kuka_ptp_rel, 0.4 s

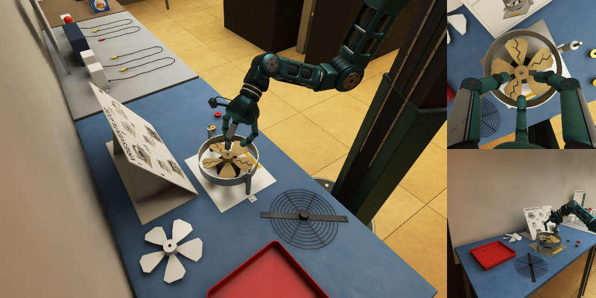R joints -9 7 105 34 -69 126, 508 132 140, 29 9 -95, -48 -85 -22, 50, tips 0 -33 153, 29 17 152, -29 17 153. Torso joints 841. Base. Camera 546 717 717, -1 -69 -72, -100 5 -4

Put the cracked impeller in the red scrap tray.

PTP_REL {A1 -1.30, A2 10.48, A3 -15.66, A4 -3.44, A5 -6.12, A6 4.70}
GRIP(49.9)
SET_thumb({thumb_x 0.0, thumb_y 1.4, thumb_z 0.0})
SET_index({index_x -1.1, index_y -0.4, index_z 0.0})
SET_middle({middle_x 1.1, middle_y -0.4, middle_z 0.0})
